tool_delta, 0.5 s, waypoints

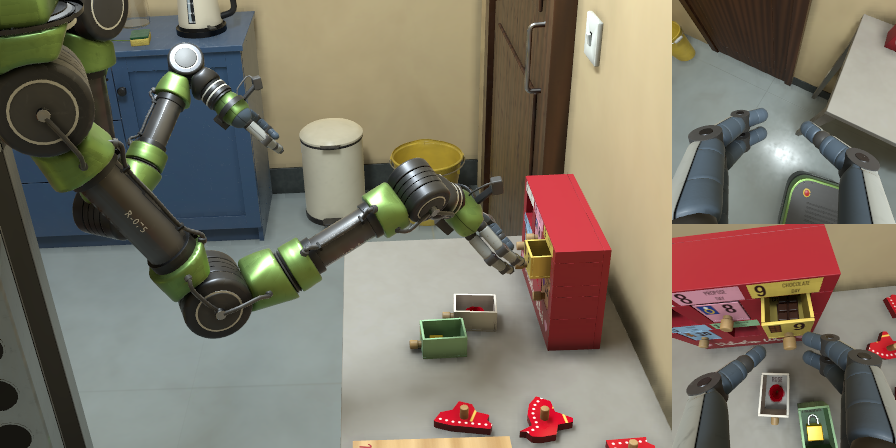R 244 758 1195, 68 73 -2, -2 0 -100, 40, tips 0 -29 146, 12 28 147, -12 28 147. L -176 721 1617, 60 76 23, 36 0 -93, 36, tips 0 27 146, 12 -26 147, -12 -26 147. Base. Camera 920, -3 50 87, 100 6 0

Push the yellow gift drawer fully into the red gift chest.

R514498515500499500491t500503499i500497500m500497500 L500500500500500500501t500500500i500500499m500500499 B500500500
